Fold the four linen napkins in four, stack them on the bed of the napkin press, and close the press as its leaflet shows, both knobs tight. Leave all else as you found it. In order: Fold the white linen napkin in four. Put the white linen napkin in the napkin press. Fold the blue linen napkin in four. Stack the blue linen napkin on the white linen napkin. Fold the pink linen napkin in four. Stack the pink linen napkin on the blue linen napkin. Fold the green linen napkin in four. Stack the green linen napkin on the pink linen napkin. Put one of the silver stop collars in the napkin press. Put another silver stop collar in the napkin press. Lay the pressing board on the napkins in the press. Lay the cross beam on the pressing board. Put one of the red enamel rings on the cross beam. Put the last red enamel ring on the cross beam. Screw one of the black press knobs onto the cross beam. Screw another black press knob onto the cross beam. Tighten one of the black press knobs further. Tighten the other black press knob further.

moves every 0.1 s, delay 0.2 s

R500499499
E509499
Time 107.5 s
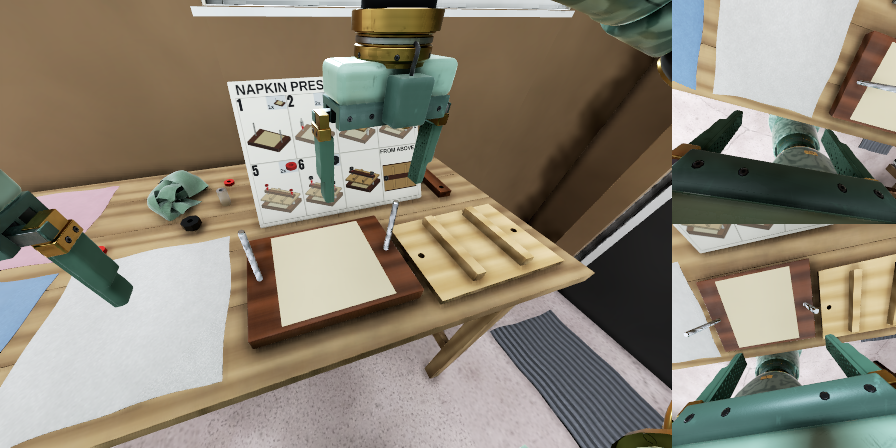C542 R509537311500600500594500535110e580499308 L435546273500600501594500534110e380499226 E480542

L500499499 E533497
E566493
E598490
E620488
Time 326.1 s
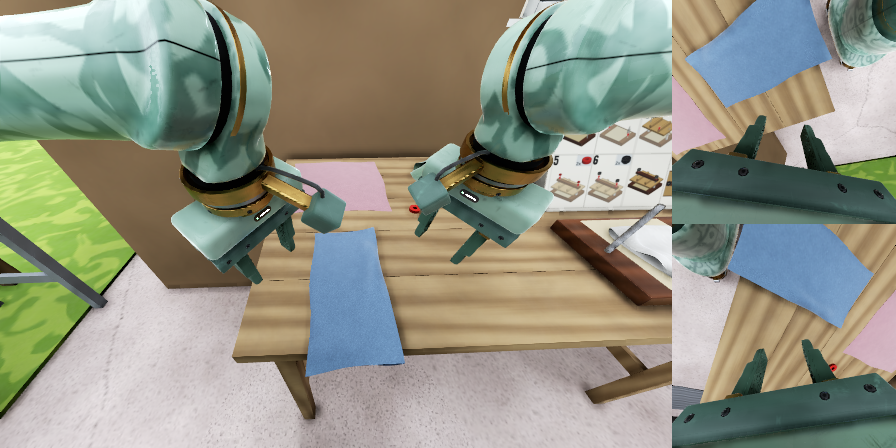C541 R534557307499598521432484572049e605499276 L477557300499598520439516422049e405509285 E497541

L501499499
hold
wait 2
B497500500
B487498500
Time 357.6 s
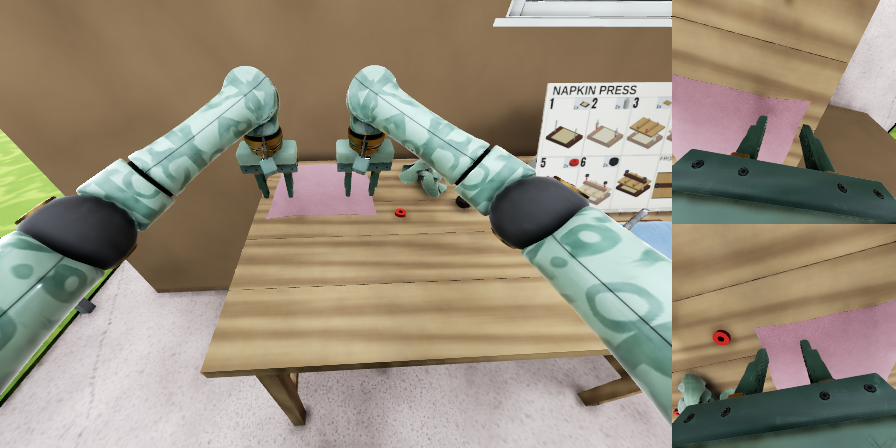C541 R511576366499598518400500495045e559542305 L464576364499598518400500495046e425543297 E497541

R499518501 L500518501
R500509500 L500509499
hold
R500499499
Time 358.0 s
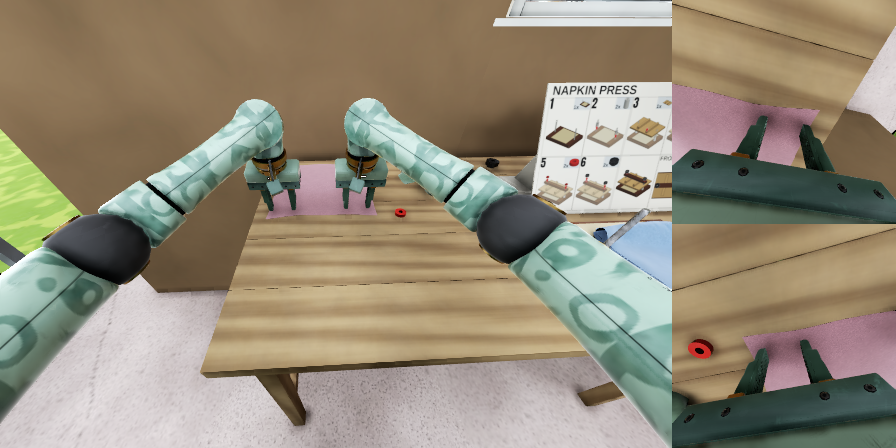C541 R510586368499598519400500495045e557548304 L464586366499598519400500495046e426550296 E497541

hold
hold
R500500499 L500500500
R500501499 L500501500
R500501500
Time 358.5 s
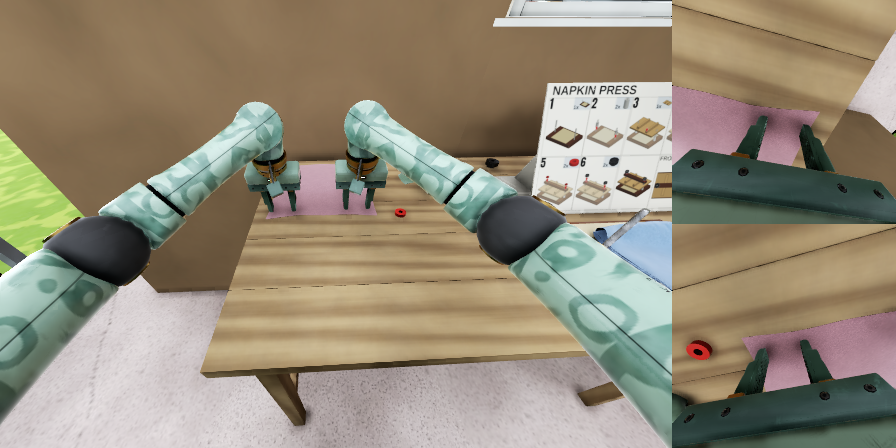C541 R510586368499598519400500495045e557548304 L464586366499598519400500494046e425551296 E497541

L500501499
R500500500
R500501500 L500501500
R500501499
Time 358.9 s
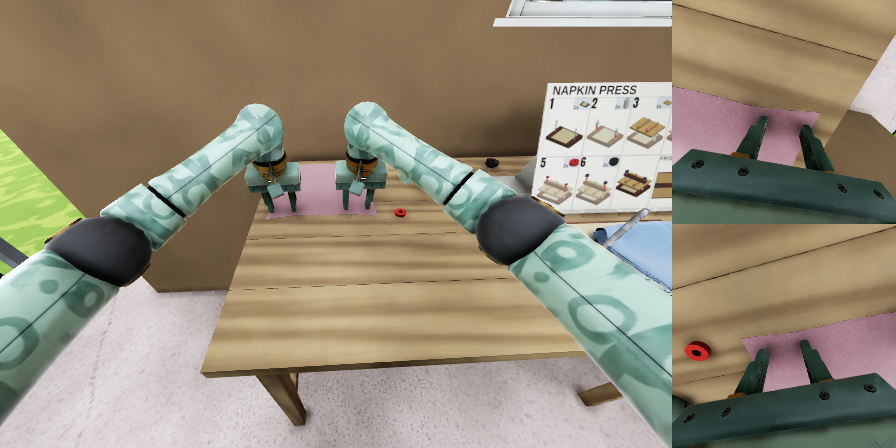C541 R510587368499598519400500495045e557549304 L464587366499598519400500494046e426551296 E497541

R500501499 L500501500
hold
hold
R500500497 L500500497
R500501493 L500501492
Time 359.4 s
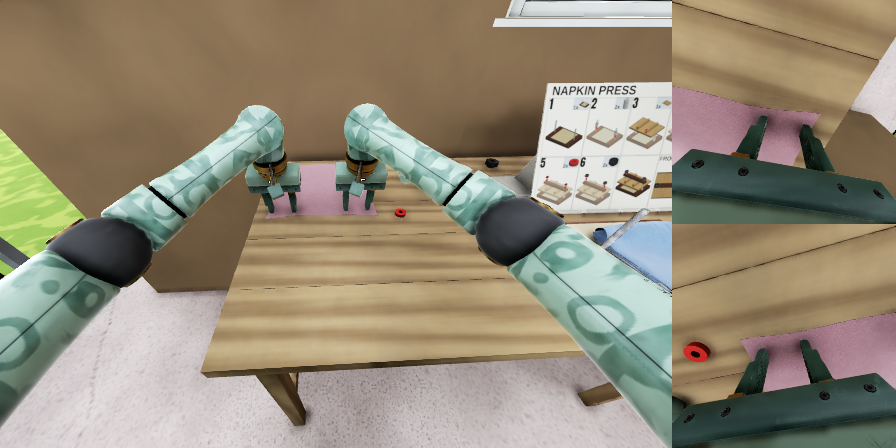C541 R510588368499598519400500495045e557549304 L464587366499598519400500494046e426551297 E497541

R501501487 L501502487
R501502482 L501502482
R501503479 L500503479
R501504478 L500504478
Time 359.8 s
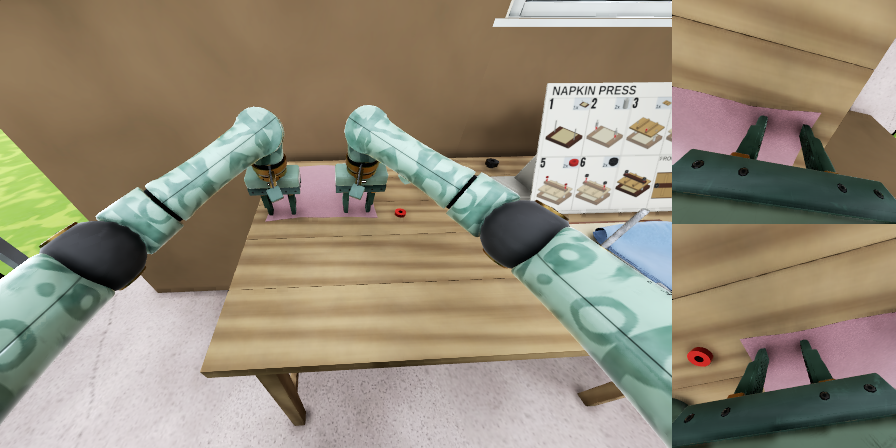C541 R511588365499598519400500495045e562551304 L464587362499598520400500494046e421553295 E497541

R501505477 L500505477
R501505477 L501505477
R501505478 L500506478
R501506478 L500506478
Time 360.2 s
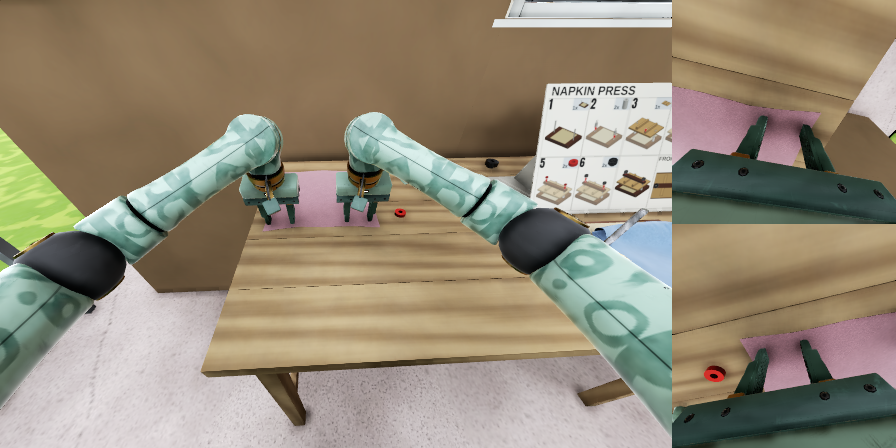C541 R511588356499598520400500495045e569553303 L464588353499598520400500494046e414555293 E497541

R500506477 L500506477
R501506477 L501506477
R501506478 L500506477
R501506478 L500506477
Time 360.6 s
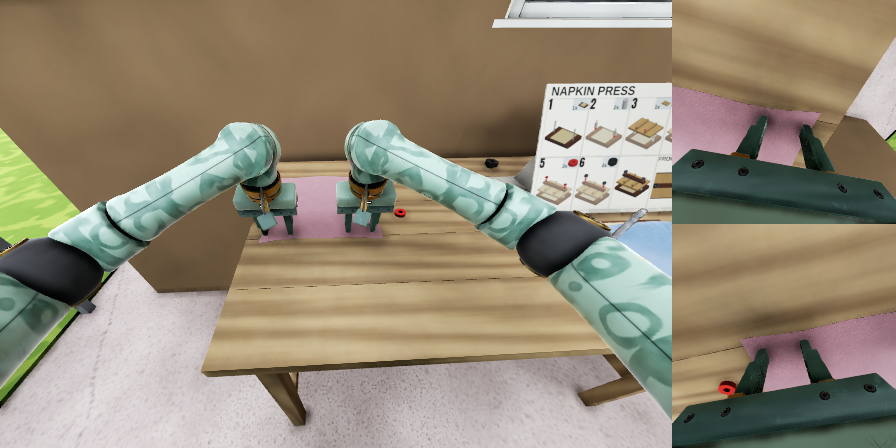C541 R511588346499598520400500495045e575553303 L464587344499598521400500494046e408555291 E497541

R501506477 L500506477
R501506477 L501506477
R501506477 L501506477
R501506477 L500506477
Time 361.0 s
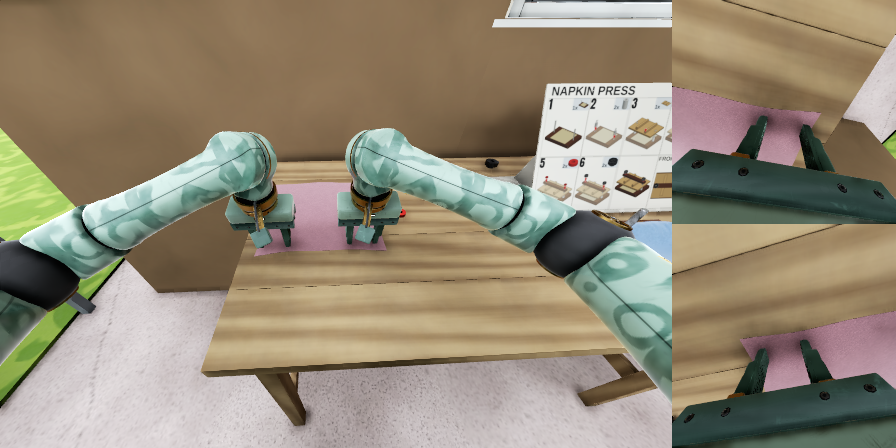C541 R512587337499598520400500495045e579551302 L465587334499598521400500494046e403554289 E497541

R501506476 L500506477
R501506477 L500506477
R501506477 L501506476
R501506477 L500506476
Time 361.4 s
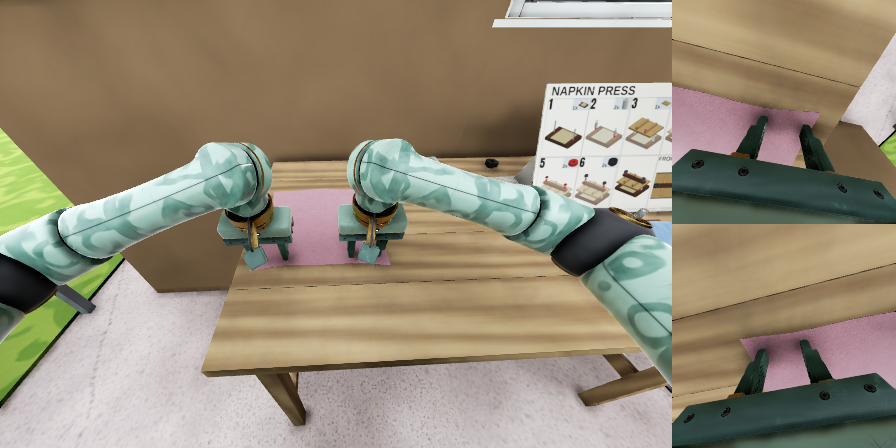C541 R512587327499598520400500495045e582550301 L465587325499598521400500494046e400552287 E497541

R501506477 L500506477
R501506477 L500506477
R501506477 L500506477
R501506477 L500506477
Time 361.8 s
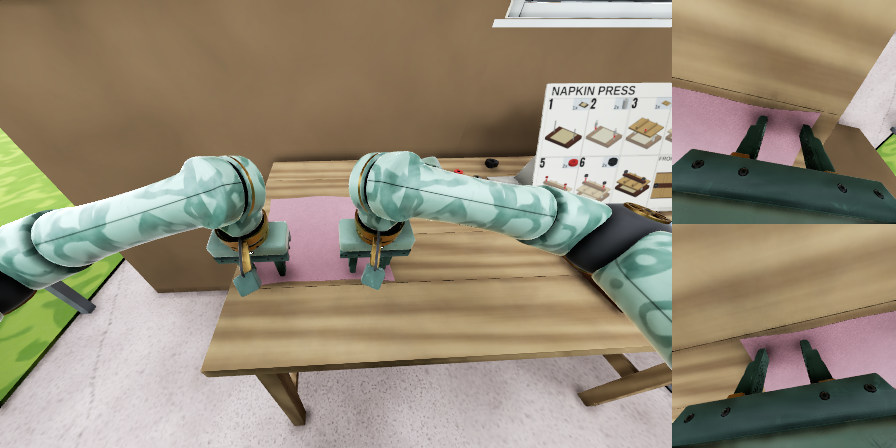C541 R512587318499598520400500495045e584547301 L465587315499598521400501494046e397550286 E497541

R501506477 L500506477
R501506476 L500506476
R501506476 L500506476
R502506476 L501506476
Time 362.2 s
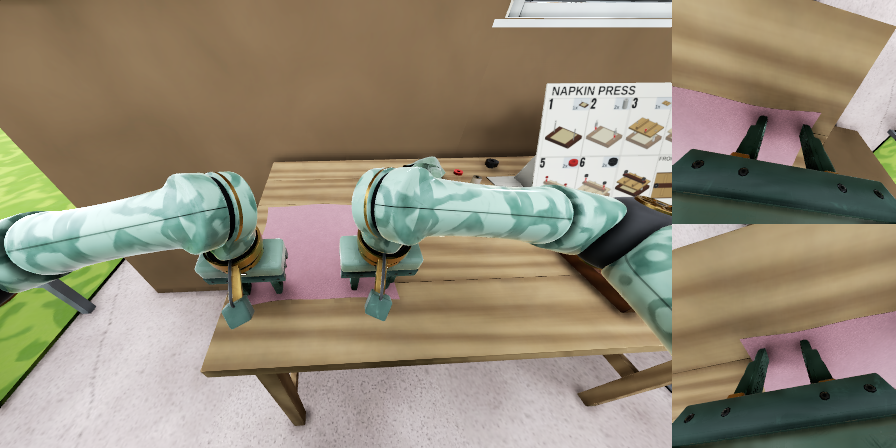C541 R513587308499598521400500495045e585545301 L466587306499598521400501494046e395547285 E497541

R502506477 L501506477
R501505477 L500506476498500501500
R501506479 L500506479
R501505483 L500506483
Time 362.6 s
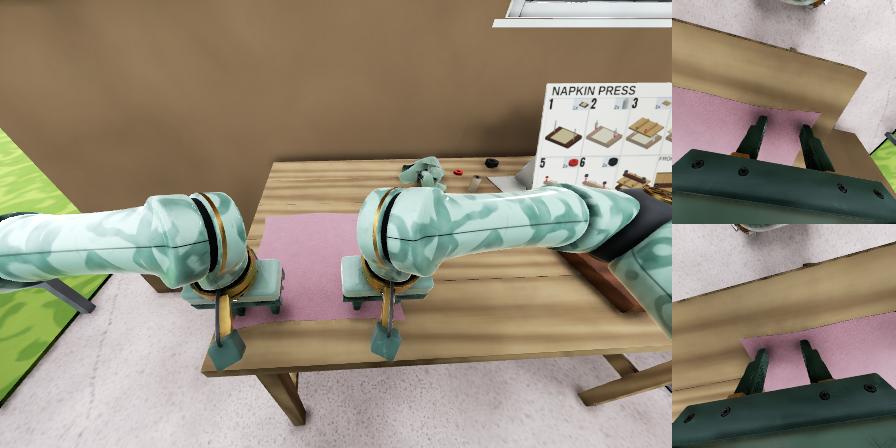C541 R513587299499598521400500495045e584542301 L466587296499598521400500494046e395544285 E497541

R501505489 L499505489
R501505495 L499505494
hold
hold
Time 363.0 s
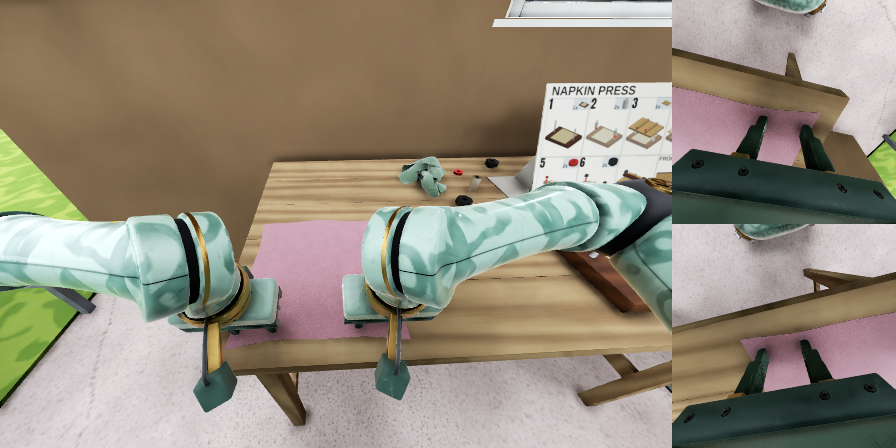C541 R513587293499598520400500495045e584540301 L466587291499598520400500494046e395543286 E497541

hold
R500496499 L499497499
R500488500498500499500 L499489501
R500484501 L500483506498500500500
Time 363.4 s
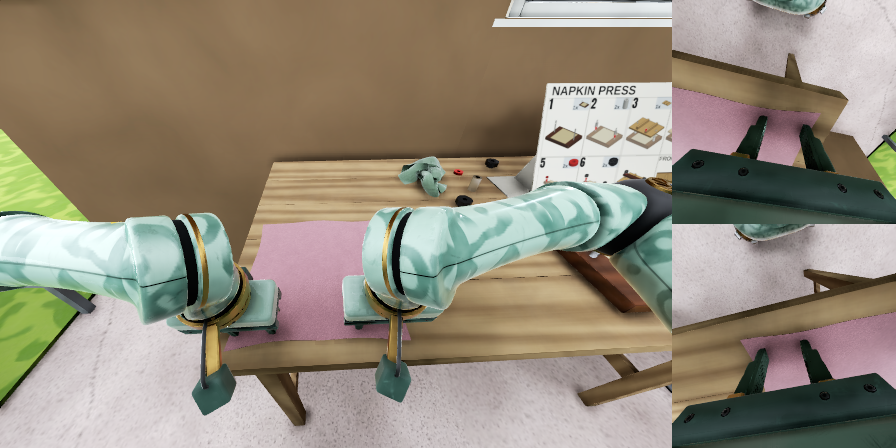C541 R513587293499598519400500495045e584539301 L466587290499598519400500494046e395542285 E497541

R500486501498500500500 L502483510497500500500
R499491500497500500500 L503487518497501500500
R498495500497500500500 L504491524497501500500
R496496500498500500500 L506493529498500500500
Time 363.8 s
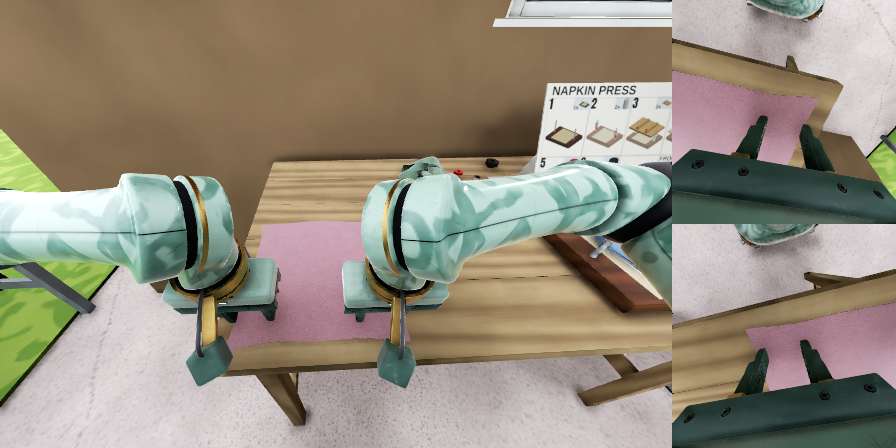C541 R513581293499599517400500495045e584535301 L467581294499599516400500495046e395538286 E497541

R496497499498500500500 L508494534498500500500
R496498499497500500500 L509495536497500500500e516506509
R495498499497500500500 L510496538497500500500
R494499499498500500500 L510498539498500500500
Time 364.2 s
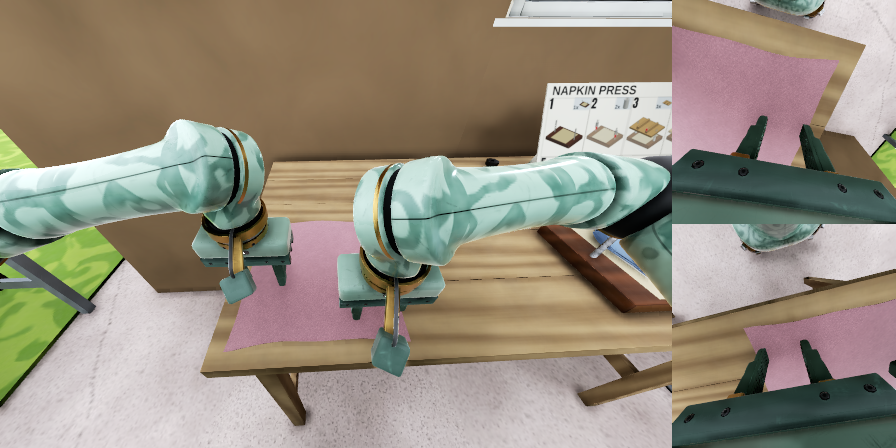C541 R511580293500599512400500495045e582533301 L470577310499599511400499495046e401538289 E497541

R494499499498501500500 L511498538499500500500
R493499499497501500500 L512499536499500500500
R491500499497500500500 L513500534498500500500
R485500499497500500500 L516501535498500499500
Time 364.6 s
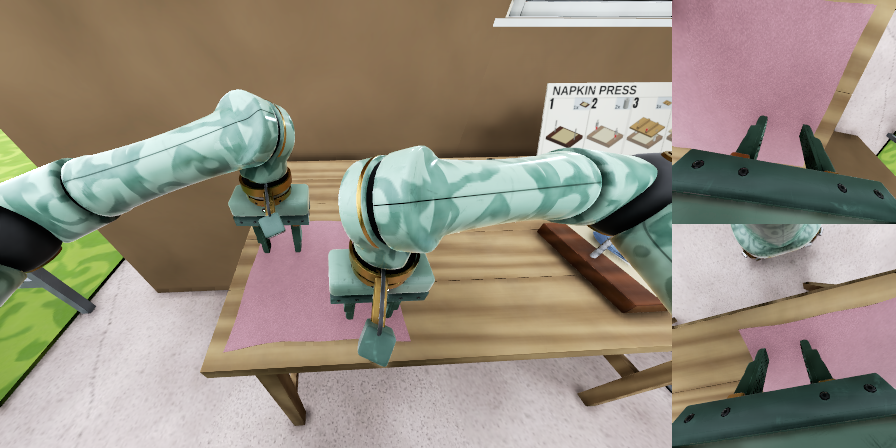C541 R509579293500600508400500495045e579533302 L475576327499600506400499495046e411539294 E497541

R478501498497500500500 L519502536499500499500
R473501498497500500500e471505505 L521505536499500500500
R471502499497500500500 L520507533498500500500
R475503499497500500500 L516508524
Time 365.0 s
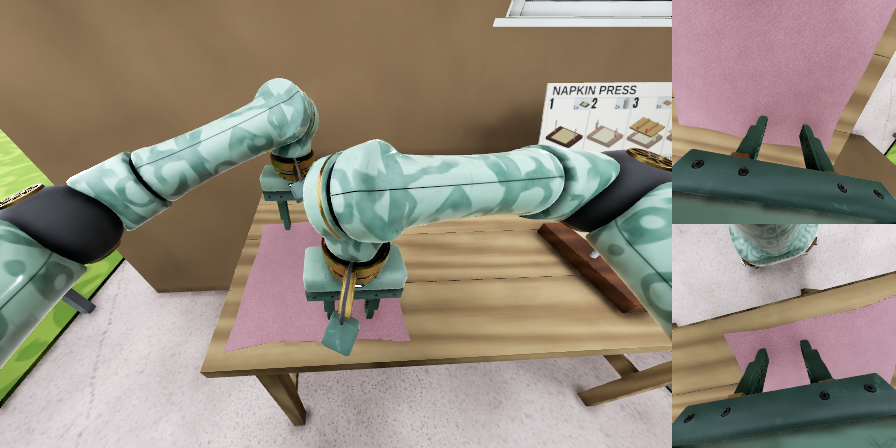C541 R499580292501600503400501495045e570534304 L482578343499600502400499495046e428540298 E497541

R481504499497500501500 L511510516499500500500
R489508499 L506513508
R496512499 L503515501
R498509499500500500500 L501510499
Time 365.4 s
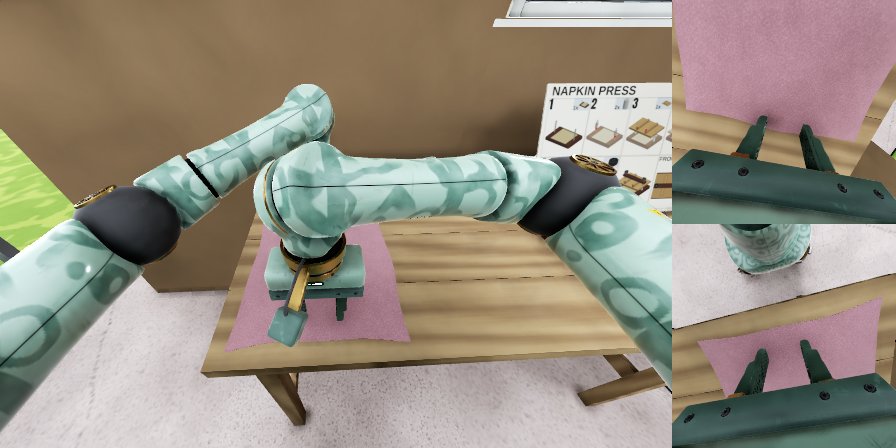C541 R491582292500600499400500495045e562536305 L487582351499600498400499495046e440542298 E497541

hold
hold
hold
hold
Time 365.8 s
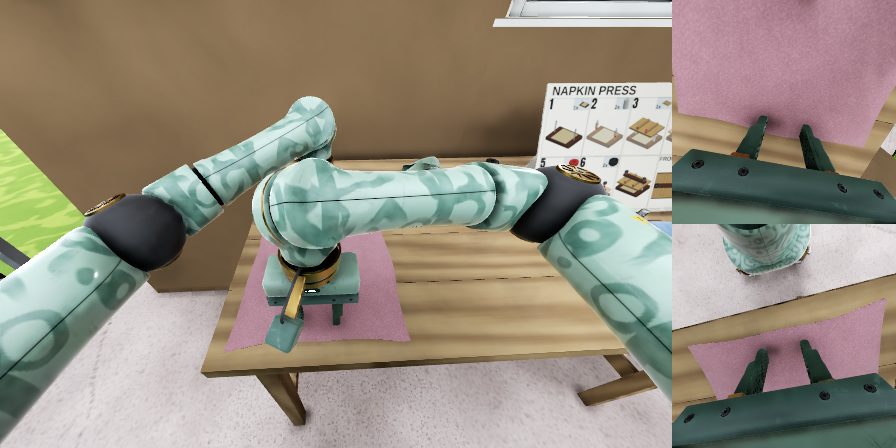C541 R490584292500600499400500495045e561538305 L488585350499600499400499495046e440544298 E497541

hold
R500502499 L501501500500501499500
R499505498501501500500 L502503501
R499506498 L502504501501501499500
R499505498 L502504500
R499503499500501501500
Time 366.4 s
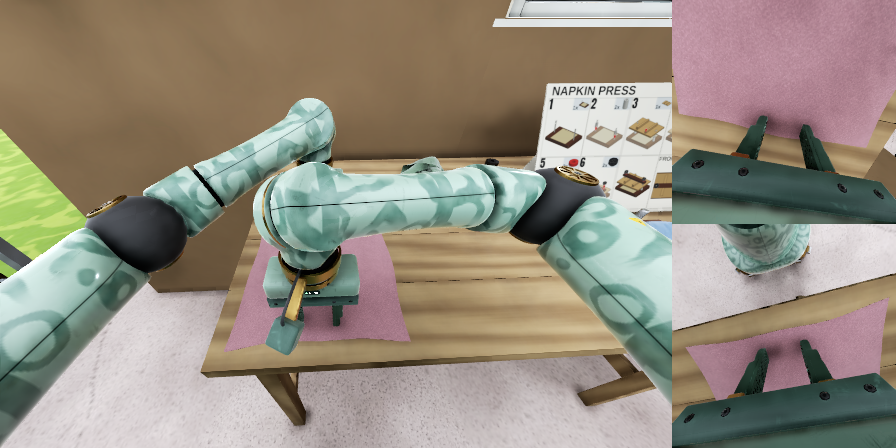C541 R490586292500600499400500496045e561539305 L488586351500600499400500496046e440545298 E497541

R500500499
hold
hold
hold
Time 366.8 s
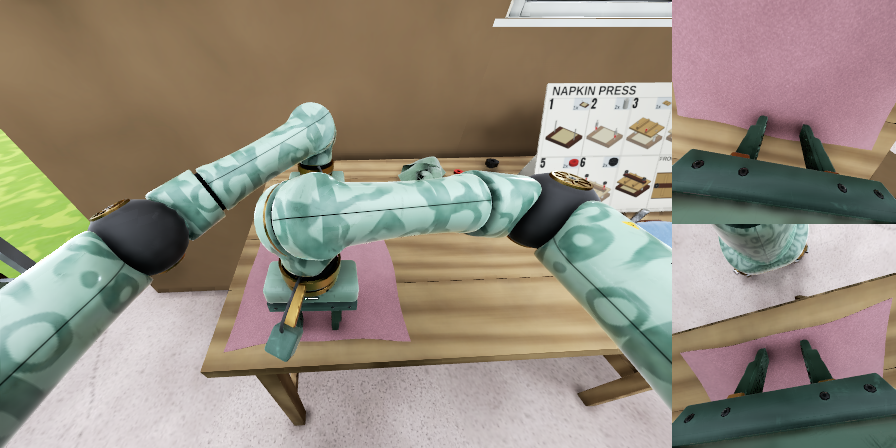C541 R490587291499600500400499497045e561540305 L488587351501600500400501497046e440546298 E497541

R500501500 L500501500
R500502500 L500502500
R500502499 L500503499
R500502499 L500503499
R500502499 L500503499
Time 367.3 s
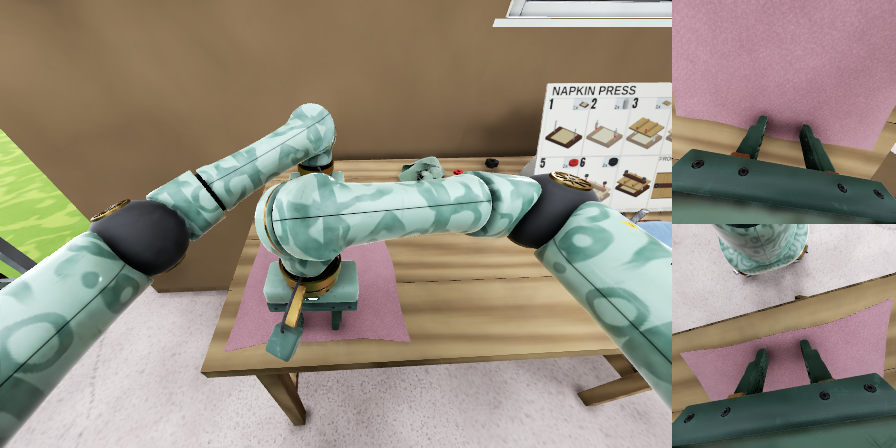C541 R490588292499600500400499497045e561541305 L488588351501600500400501497046e440546298 E497541

R500503500
hold
R500502499
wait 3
R500502500500500500491 L500503499499500500490
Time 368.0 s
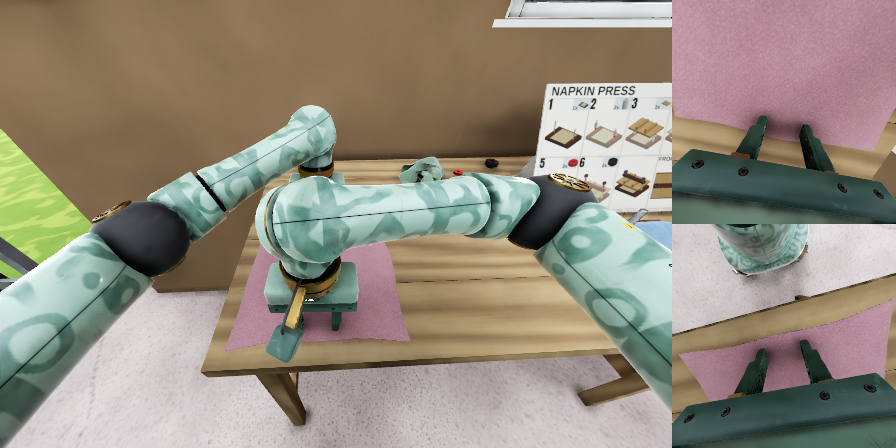C541 R490588292499600500400499497045e561541305 L488588351500600500400500497046e440546298 E497541

hold
hold
L500502499500500499500
R500502499500500500491 L500503499500500499491
hold
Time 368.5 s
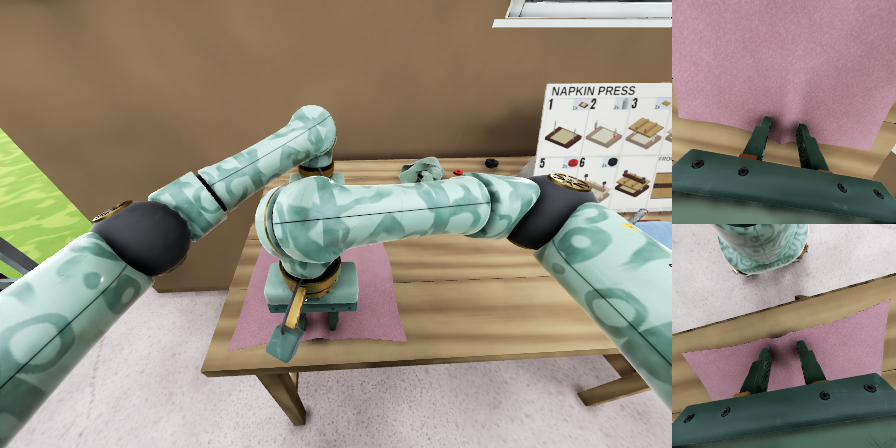C541 R490588292499600500400499497036e561541305 L488588351500600500400500497036e440546298 E497541

hold
hold
R500502500500500500490 L501502499499500500491
R500502500500500500490
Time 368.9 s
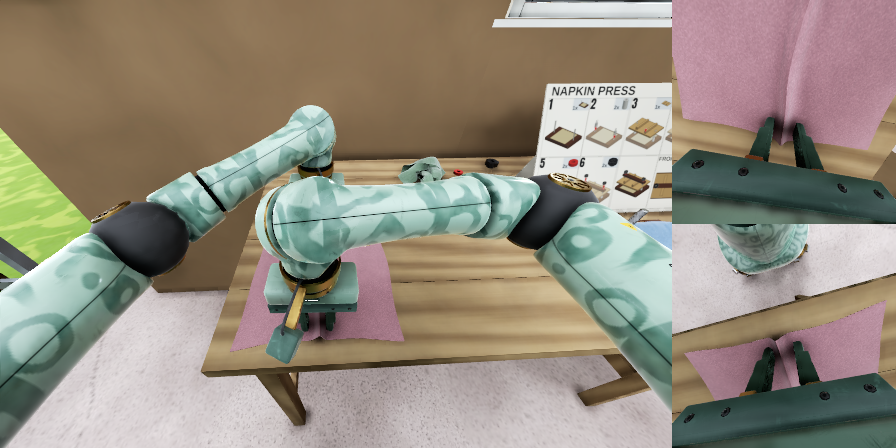C541 R490588292499600500400499497027e561541305 L488588351500600500400500497027e440546298 E497541

L500503500
L500503500
R500502500500500499493 L500503499500500500492
hold
R500502500500500500500
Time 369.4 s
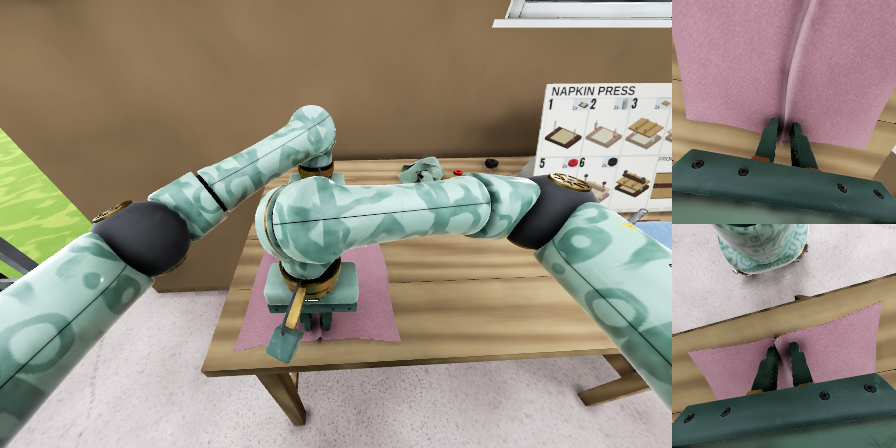C541 R490588292500600500400500497010e561541305 L488588351500600500400500497010e440546298 E497541

hold
hold
hold
hold
